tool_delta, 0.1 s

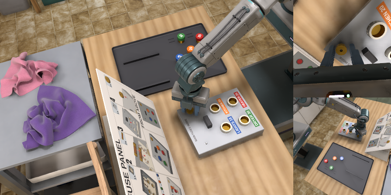R 44 946 571, 0 100 0, 94 0 -35, 34. Camera 999, -9 83 55, 99 11 0

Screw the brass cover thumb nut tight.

R501500499500500491500
